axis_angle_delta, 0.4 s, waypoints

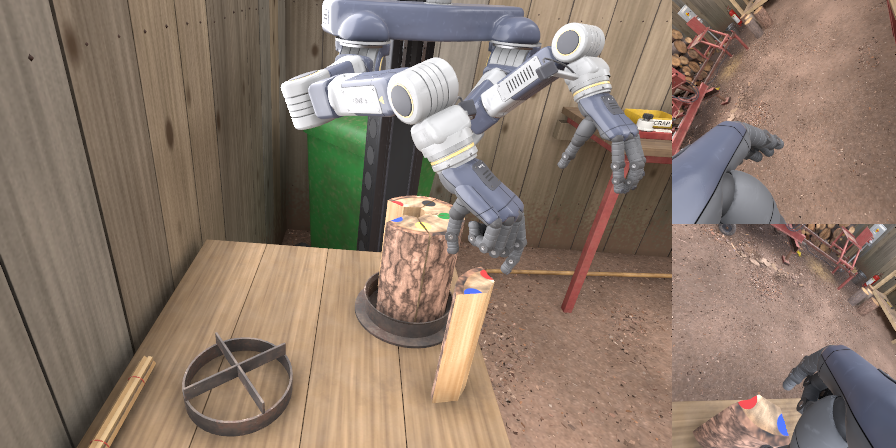R 685 -241 263, 0 0 -100, 79 61 0, 40, tips 14 9 124, 15 85 125, 6 44 74, -10 41 66, -21 40 59. L 542 78 302, 0 0 -100, -99 -17 0, 96, tips 15 12 123, 21 -106 124, 4 -106 125, -13 -107 122, -28 -104 102. Base. Camera 1109 -599 586, -83 28 -48, 29 95 5

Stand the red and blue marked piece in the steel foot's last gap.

right position: 0.6 -0.1 -0.5; rotation: -0.26 -0.12 0.96 1.2; gripper: 4.0; thumb: 0.0 0.0 0.0; index: 0.0 0.0 0.0; middle: 0.0 0.0 0.0; ring: 0.0 0.0 0.0; little: 0.0 0.0 0.0
left position: 0.0 0.0 0.0; rotation: 0.20 -0.04 -0.98 0.3
base: 0.0 -0.1 0.0
